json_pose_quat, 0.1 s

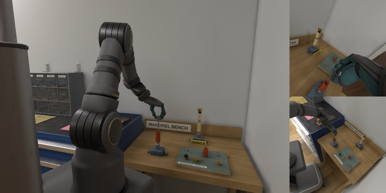R 503 81 971, 24 3 -97, 27 -96 4, 9, tips 12 28 104, 19 49 105, 6 51 106. Base. Camera -221 -335 1217, 81 56 -17, 56 -83 0
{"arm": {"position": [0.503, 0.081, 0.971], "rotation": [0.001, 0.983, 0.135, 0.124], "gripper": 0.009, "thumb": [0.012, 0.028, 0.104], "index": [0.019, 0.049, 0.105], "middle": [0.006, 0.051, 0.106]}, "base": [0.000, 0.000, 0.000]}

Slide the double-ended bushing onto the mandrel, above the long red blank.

{"arm": {"position": [0.503, 0.081, 0.943], "rotation": [0.001, 0.983, 0.136, 0.124], "gripper": 0.000, "thumb": [0.013, 0.034, 0.102], "index": [0.019, 0.045, 0.104], "middle": [0.005, 0.046, 0.104]}}
